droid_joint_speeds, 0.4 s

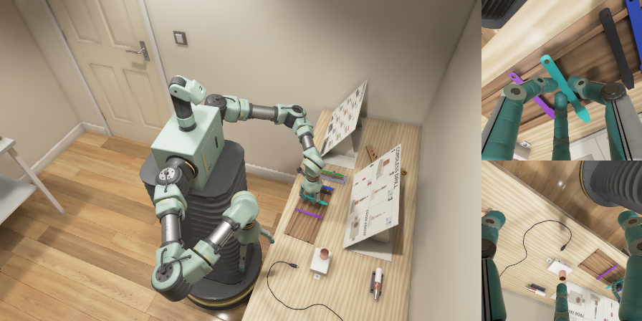R joints 100 67 -82 133 -119 124 114, 343 -303 1066, 0 0 -100, 0 100 0, 142, tips 0 -82 147, 71 41 147, -71 41 147. L joints 72 27 -88 94 -139 103 114, 501 113 850, 0 0 -100, 20 98 0, 13, tips 0 17 147, 11 -8 145, -11 -8 146. Torso joints 394. Base. Camera 560 -822 2101, -26 63 -73, 95 30 -8

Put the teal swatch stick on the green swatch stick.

[0.00, 0.00, 0.00, 0.00, 0.00, 0.00, 0.00, 0.00, 0.000, 0.000, 0.000, 0.000, 0.000, 0.000, 0.000, 0.000, 0.000, 0.08, 0.36, 0.04, -0.10, 0.14, -0.04, -0.33, 1.00, 0.000, 0.000, 0.000, 0.000, 0.000, 0.000, 0.000, 0.000, 0.000, 0.000, 0.000, 0.000, 0.000]
